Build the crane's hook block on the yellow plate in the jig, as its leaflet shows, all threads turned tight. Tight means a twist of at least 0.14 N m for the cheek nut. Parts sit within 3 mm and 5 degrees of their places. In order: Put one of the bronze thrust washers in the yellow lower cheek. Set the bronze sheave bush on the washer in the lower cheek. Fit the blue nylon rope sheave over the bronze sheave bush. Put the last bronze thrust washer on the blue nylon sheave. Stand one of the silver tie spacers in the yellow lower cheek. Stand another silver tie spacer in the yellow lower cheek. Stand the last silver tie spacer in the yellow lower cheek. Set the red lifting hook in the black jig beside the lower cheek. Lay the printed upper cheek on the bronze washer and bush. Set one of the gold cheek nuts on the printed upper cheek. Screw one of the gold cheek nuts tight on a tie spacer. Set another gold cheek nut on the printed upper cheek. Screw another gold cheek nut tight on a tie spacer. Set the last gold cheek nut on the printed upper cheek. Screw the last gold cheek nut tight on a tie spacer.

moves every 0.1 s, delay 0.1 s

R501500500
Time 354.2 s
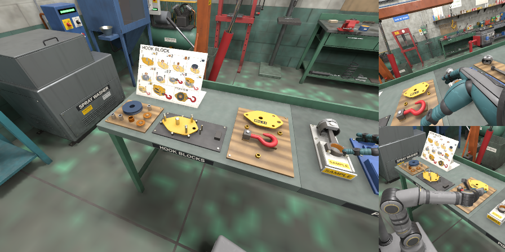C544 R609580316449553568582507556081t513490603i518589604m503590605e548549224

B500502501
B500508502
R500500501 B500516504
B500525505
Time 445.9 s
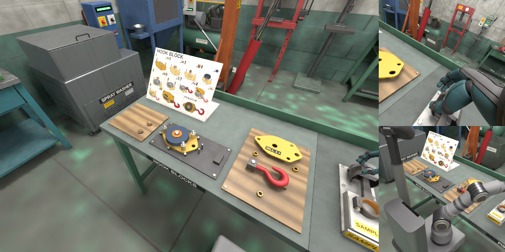C544 R649619323462591518541500591032t512517604i520561605m505561605e594566247

R500484500e500483500
R500488500e500487500
hold
hold
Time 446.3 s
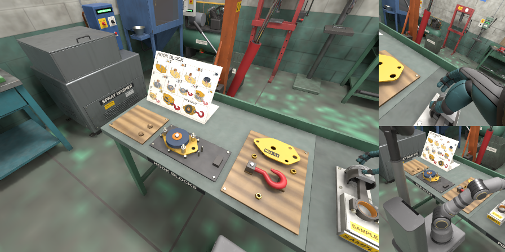C544 R649619323462591518541500591032t512517604i520561605m505561605e594566247

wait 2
Rt500496501i500506500m500502500
Rt500482501i500521499m500513500
Rt499467495i499537492m500526497
Rt499461487i498536488m499539489
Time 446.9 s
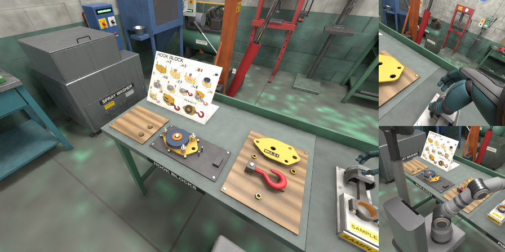C544 R649619323462591518541500591053t512507606i520575605m505569606e594566247

Rt500469484i498528486m498535487
hold
Rt501492493m499511493
hold
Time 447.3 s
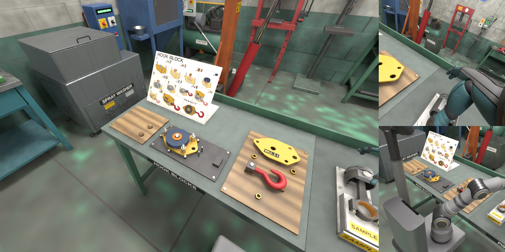C544 R649619323462591518541500591081t512471591i518609591m503607593e594566247

Rt501500501i500498502m500498502
R493501501501494499500t500507506i500492506m500491507
R484501501502486497500t500511508i500487509m500488509
R473502502503477495500t500511508i500487509m500488509
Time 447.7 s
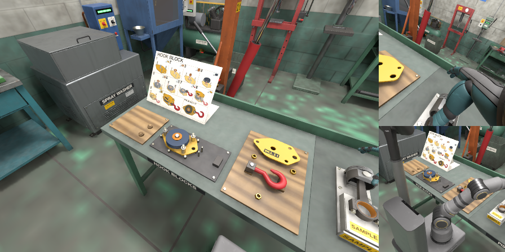C544 R648619323462591517539499592081t513473593i518605594m503604596e594566247

R466503502504470494500i500488508m500488508
R462503503504467493500t500504503i500490506m500493504
R460504503504465493500t500504502m500494502
R459503503504465493500t500505503m500496501
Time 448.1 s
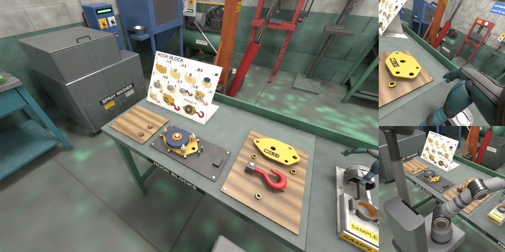C544 R637620324464593509507494600081t513482600i518591604m503592604e594566246

R459503503505464493500t500507503i500499500m500499500
R459503503505465493500t500510503i500496501m500499500
R459504503505465493500t500504501i499500500m500499500
R458504503504465493500i500501500
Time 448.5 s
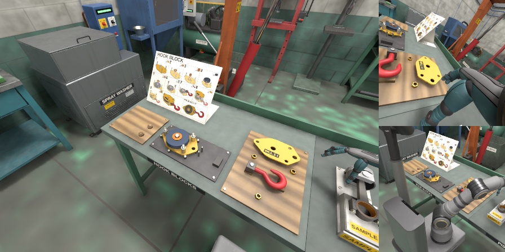C544 R624621325470596500467490594081t513491604i518586605m503589605e594566248

R458504503504464493500
R459504502504465493500t500499500
R459503502504465493500
R459503502504465493500
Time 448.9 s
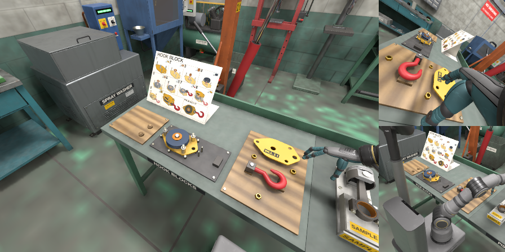C544 R611623325480598495432490573081t512490603i518588605m503589605e592566251

R458503502504465493500
R458504502505465493500
R459504501505465493500
R459504501505465493500
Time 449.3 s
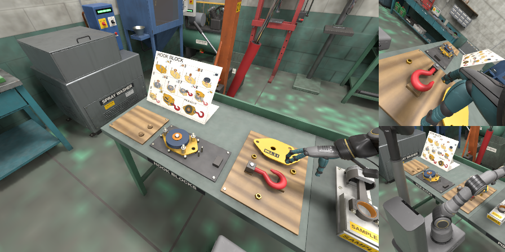C544 R597624326490599494409493541081t512490603i518588605m503589605e589565254

R461505501504465493500
R465509501504465493500
R470513501504465493500
R479517500504469494500
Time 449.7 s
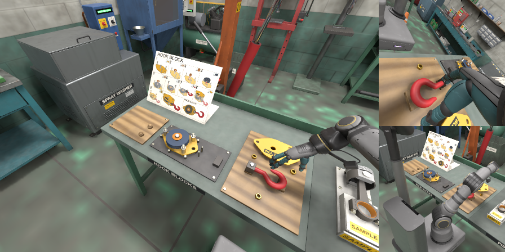C544 R585627326500600497400500502081t512490603i518588605m503589605e587564258

R487517500503475495500
R495513500502484496500
R498508500
hold
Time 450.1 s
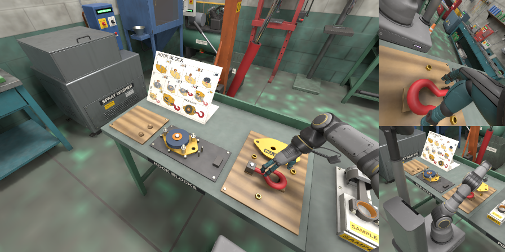C544 R581631326506600501403506476081t512490603i518588605m503589605e586566261

R500501500500499500500
hold
hold
R502506500
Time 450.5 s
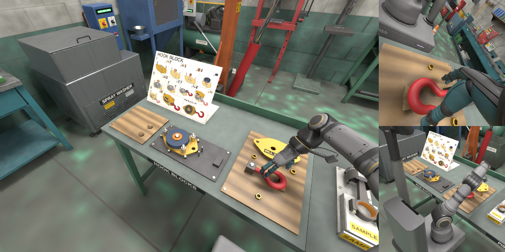C544 R581632326507600501404507473081t512490603i518588605m503589605e586566261

R504513501
R504518501
R503519501
R501517500
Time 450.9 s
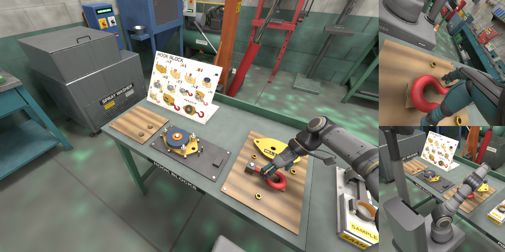C544 R582637327507600501404507473081t512490603i518588605m503589605e588568262

R501515500
R501510499
hold
hold
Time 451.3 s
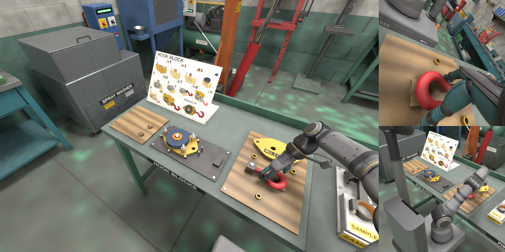C544 R582641327507600501404507473081t512490603i518588605m503589605e588569263

R500500500
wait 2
Rt500509501i500495501m500494500
hold
Ri500495500m500494500
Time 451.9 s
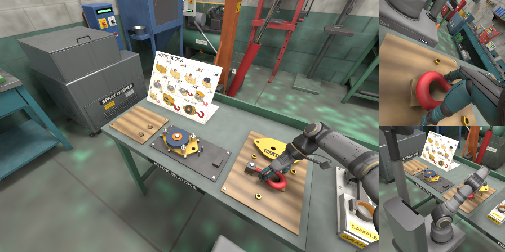C544 R582641327507600501404507473075t513497604i518585605m504584605e588569263

Rt500505500i500501500m500494500
Rt500501500m500494500
Rm500499500
Rt501515501i500488502m500496501
Rt501530498i499478502m500492500
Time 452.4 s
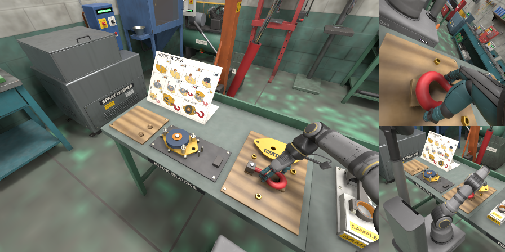C544 R582641327507600501404507473067t512501605i518582606m503579605e588569263

Rt502541494i499472500m500487499
Ri499475500m500487499
Rt503539493i499475500m500487499
hold
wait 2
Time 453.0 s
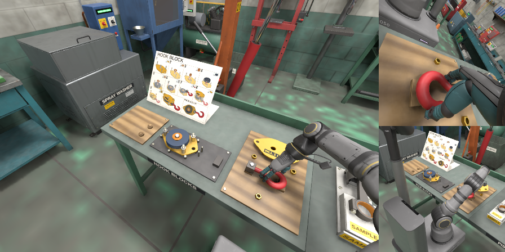C544 R582641327507600502404507473065t512502605i518581606m503579605e588569263

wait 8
R501498500
R501494500
R501488500
R501481500
R496474501
R489468504
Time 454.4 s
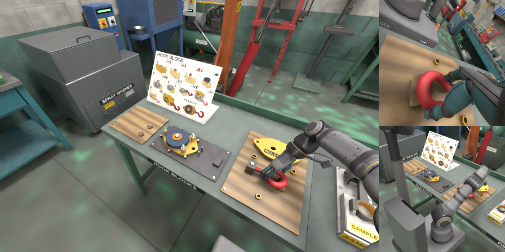C544 R582638327507600501404507473065t512502605i517581606m503579605e587567262

R478471510
R466480516500499501500
R457489520
R450494523
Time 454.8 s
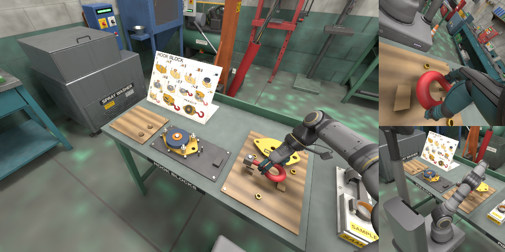C544 R575631330507600501404507473065t512502605i517581606m503579605e584566265

R448496524
R446496525
R446496525
R446496525
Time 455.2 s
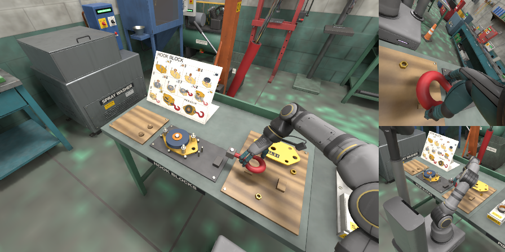C544 R558630338507600501404507473065t512502605i517581606m503579605e579569272

R447496524
R448496524501499501500
R450496523
R454497521
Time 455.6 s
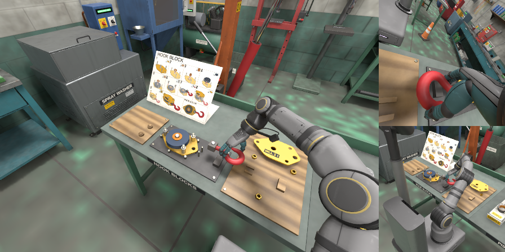C544 R540630346507600501404507472065t512502605i517581606m503579605e572573280

R461501517
R470507513
R480512509
R489513505
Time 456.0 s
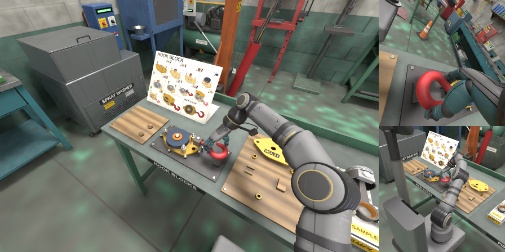C544 R529631352507600502404507472065t512502605i517581606m503579605e567577285

R495510502
hold
R500500499
hold
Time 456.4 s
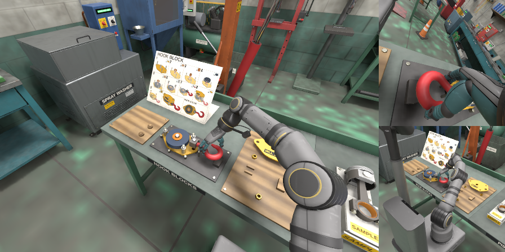C544 R525635353507600502404507472065t512502605i517581606m503579605e566579287

hold
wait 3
R501496498
hold
hold
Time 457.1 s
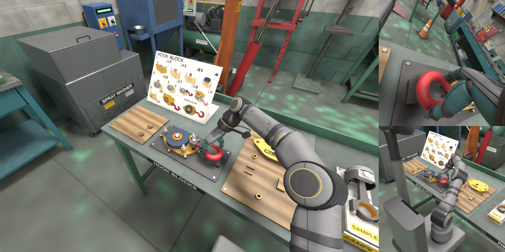C544 R526636353507600502404507472065t512502605i517581606m503579605e566579287

hold
R500499498501500501500
R499502496502501502500
R499503495503501502500
R499504495
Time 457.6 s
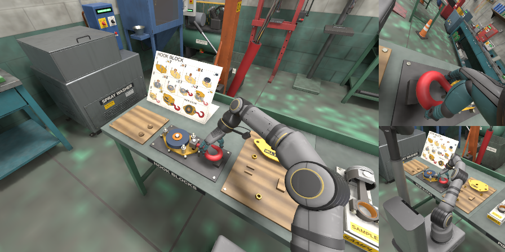C544 R525636353506600503404507472065t512502605i517581606m503579605e566579286

R500503497
R500504498501500501500
R501503499
R501503499
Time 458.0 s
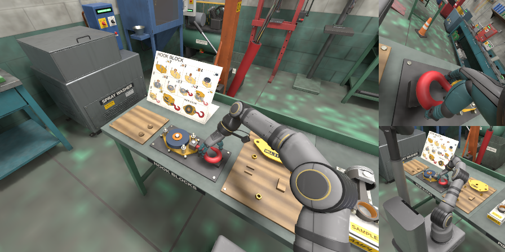C544 R525639352506600505404507473065t512502605i517581606m503579605e568577285

R501503499
R501503499
hold
hold
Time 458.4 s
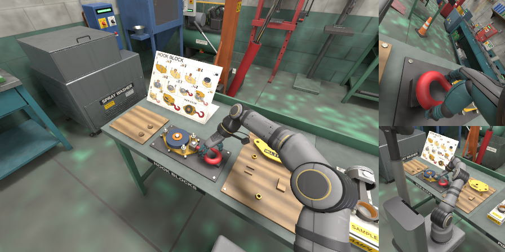C544 R525640352505600505404506473065t512502605i517581606m503579605e568578285

hold
R501502500t501520499i500488501m500493499
Rt501500500i500500501m500500501
Rt500499500i500501500m500501500
R501501500t500499500i500501500m500502500
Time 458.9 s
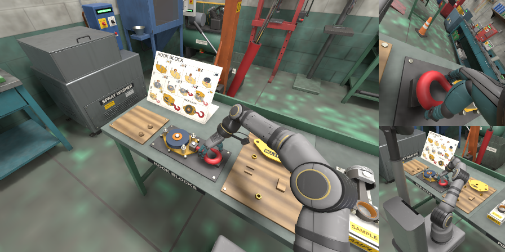C544 R525641352505600505404506473069t513500604i518583606m503579606e568578286

Rt500499500i500500501m500502499
R501500499t500499500i500501500m500503500
Rt500493500i500505499m500505500
Rt500493499i500505498
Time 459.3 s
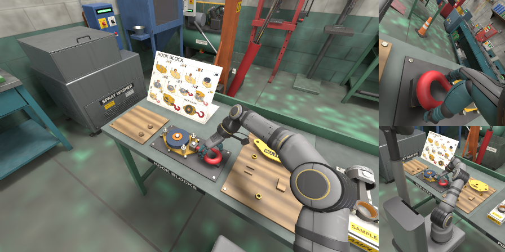C544 R525641352505600505404506473074t512497604i518585605m503582605e568578286

Rt500496500i500505499
Ri500501500
Ri500497501
Ri500495502
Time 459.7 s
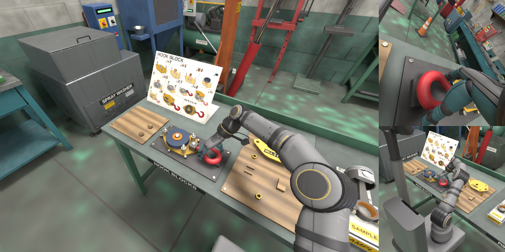C544 R525641352505600505404506473081t512492604i518589604m503585606e568578285

hold
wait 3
R501494500
R501484500i500498500
R501471500
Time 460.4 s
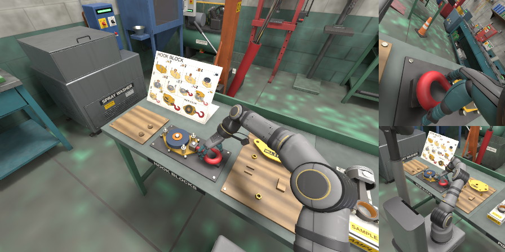C544 R525640352505600505404506473081t512492604i518587605m503585606e568578285

R501460499
R501458499i500501500
R501463499
R500474499i500501500
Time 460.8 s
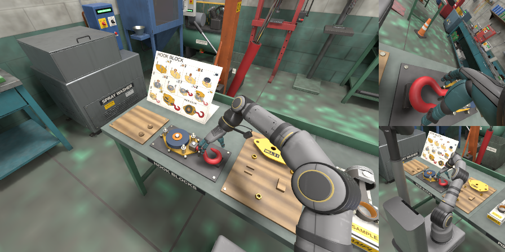C544 R525629352505600505404506473081t512492604i518586605m503585606e567575284

R500485500
hold
hold
hold
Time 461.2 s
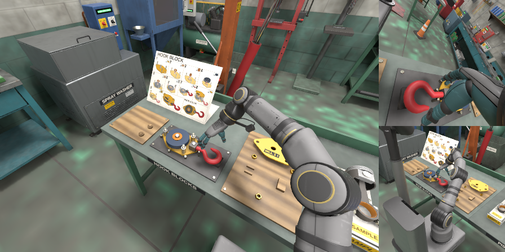C544 R525624352505600505404506473081t512492604i518586605m503585606e566574284

R501499499
hold
B502497500
B506491500
B509487500
B507489500
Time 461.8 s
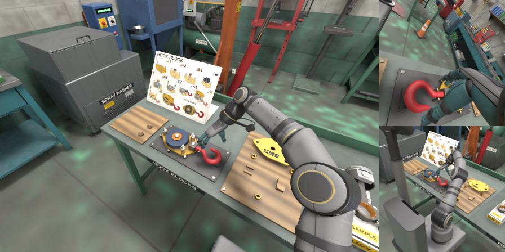C544 R525623352505600505404506473081t512492604i518586605m503585606e567574283

R501500500
hold
hold
hold
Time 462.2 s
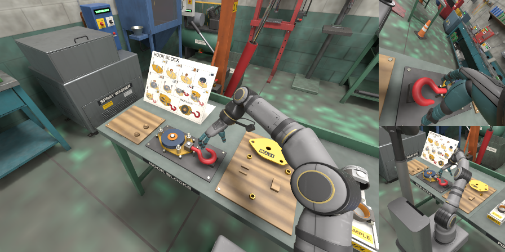C544 R525624352505600505404506473081t512492604i518586605m503585606e566574284

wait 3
Rm500499500
Ri498501500m500486498
Rt501498499i497502499m501461484
Ri496502499m501457468
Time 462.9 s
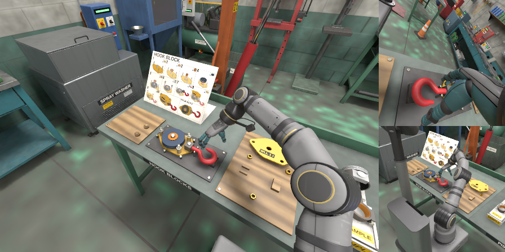C544 R525624352505600505404506473077t512492604i517587605m503576604e566574284

Rt500497499i497502499m501469465
Rm501488476
Rt500499500
Rm501498494
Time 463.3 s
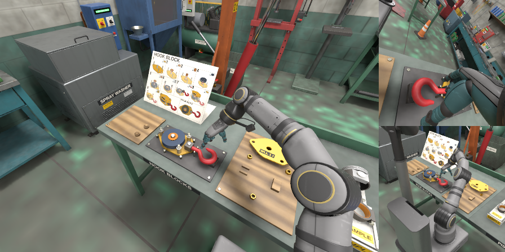C544 R525624352505600505404506473061t513489603i513588604m505537568e566574284

Rm500499495
Ri500499500
R509500500500502500500t500505501i500495501
R520501501500506500500i500495501
